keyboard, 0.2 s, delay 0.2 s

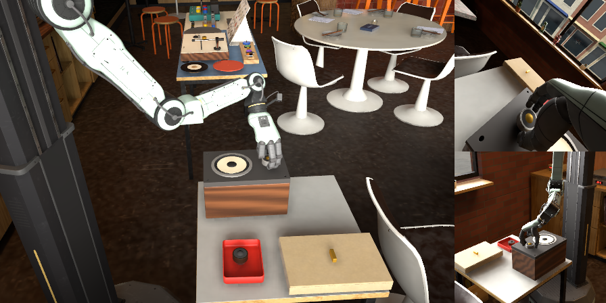R 128 760 1125, -1 100 0, 28 0 -96, 55, tips 20 19 149, 31 93 150, 8 93 150, -13 49 78. Base. Camera 942, -1 54 84, 100 2 0

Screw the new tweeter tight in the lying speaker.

> r1 q14 x1
